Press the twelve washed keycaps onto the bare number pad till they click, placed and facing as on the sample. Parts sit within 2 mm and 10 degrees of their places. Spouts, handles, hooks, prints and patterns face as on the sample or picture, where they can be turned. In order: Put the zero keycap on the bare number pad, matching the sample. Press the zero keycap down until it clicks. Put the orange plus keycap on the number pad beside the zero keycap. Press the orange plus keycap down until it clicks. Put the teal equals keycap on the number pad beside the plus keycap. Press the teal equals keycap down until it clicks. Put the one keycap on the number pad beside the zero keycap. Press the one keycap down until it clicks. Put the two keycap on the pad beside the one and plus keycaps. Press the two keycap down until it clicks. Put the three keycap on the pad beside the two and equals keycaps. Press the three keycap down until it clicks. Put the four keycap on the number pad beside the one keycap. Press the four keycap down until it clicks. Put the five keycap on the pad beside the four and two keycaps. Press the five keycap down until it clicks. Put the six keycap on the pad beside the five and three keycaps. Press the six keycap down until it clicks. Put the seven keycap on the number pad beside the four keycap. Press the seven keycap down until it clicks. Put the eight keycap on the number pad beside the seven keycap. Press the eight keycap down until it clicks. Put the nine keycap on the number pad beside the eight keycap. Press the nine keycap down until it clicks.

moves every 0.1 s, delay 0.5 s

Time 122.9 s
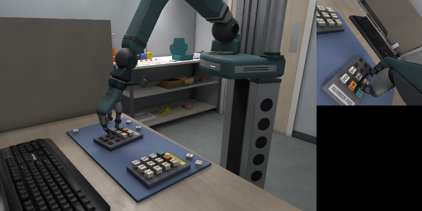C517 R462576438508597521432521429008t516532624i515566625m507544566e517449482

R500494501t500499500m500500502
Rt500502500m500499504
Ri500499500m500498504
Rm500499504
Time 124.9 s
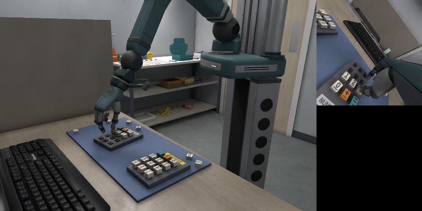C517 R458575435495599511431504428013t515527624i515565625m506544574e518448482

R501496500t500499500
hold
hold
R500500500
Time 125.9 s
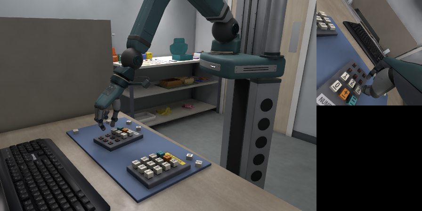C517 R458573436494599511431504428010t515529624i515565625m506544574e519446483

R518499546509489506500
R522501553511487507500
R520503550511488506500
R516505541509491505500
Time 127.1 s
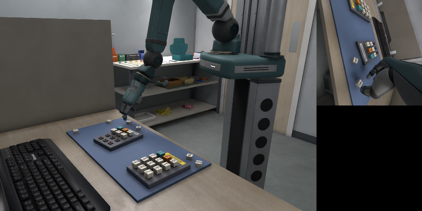C517 R472578469474592529451514414014t515527624i516567625m506544574e518440493

R500500500
hold
hold
R499500500501499500500t500505500i500496500
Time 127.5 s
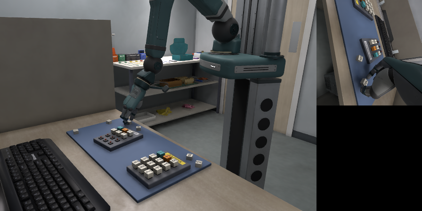C517 R472581470474592529451514414014t515527624i516567625m506544574e516443492

hold
Rt500505500i500496500
R500501500499502499500t500504500i500496500
R499500501496509495500t500504500i500496500
R497500501493517491500t500499500i500497500
R496500502489527487500t500502499i500497499m500500499
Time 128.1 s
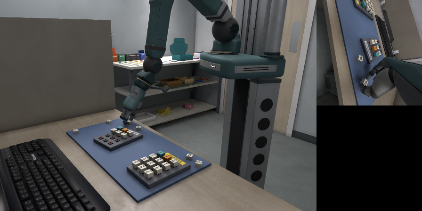C517 R471581470473592530452514413009t515530624i516564625m506544574e516443492

R496500502486533486500i500498499m500500498
R496500503487531488500t501505499i500497499m500500497
R497500503490524492500
R499500502495513496500
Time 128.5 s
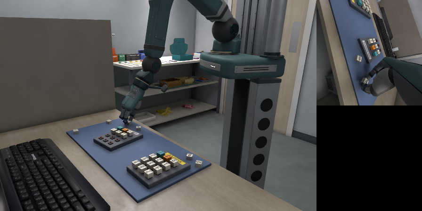C517 R471582470483595528442513419006t515532625i516562626m506544574e516442493

Rm500499499
hold
R500500500500500500500
hold
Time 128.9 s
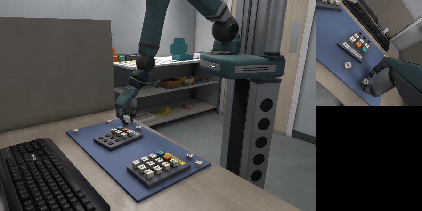C517 R471582470507599514417514445005t515532624i516561625m506544572e515442495

Rt500502500i500498500
Rt500501500i500499500
R500500500500499500500t500499500i500501500
Rt500497500i500503500
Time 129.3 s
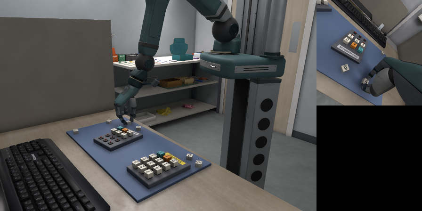C517 R471582470510599510414514451005t515533624i515561625m506543571e515442495

Rt500495500i500505500
R500499499501497501500t500495500i499506500m500500502
R501499498503494502500
R501500499502495501500i500502500m500500502
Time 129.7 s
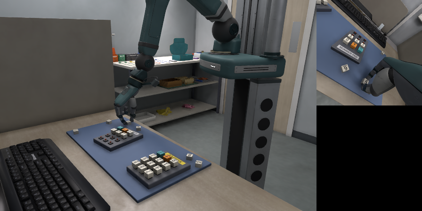C517 R471582470510599510414514451006t515532625i515562626m506543571e515442495

R501500500501498501500m500500502
R500500500
hold
hold
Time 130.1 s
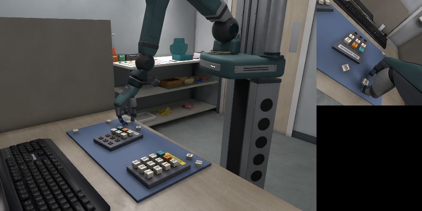C517 R471581470509599512416514447014t515527625i515567626m506543572e515442495

hold
R499500499500499500500t501506500i500494500
R499501499501499500500
R499501499t500506500i500494500
R500500500500501500500t500505500i501493500
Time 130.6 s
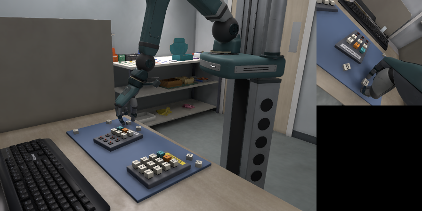C517 R471581470508599513417514446014t515526625i515568626m506543574e515442495

Rt500505500i501493500
R500499500t500502499i500496499
R500497500t500506498i500494497m500500497
R500495500500500500500
R500491500t501509498i501492498m500500497
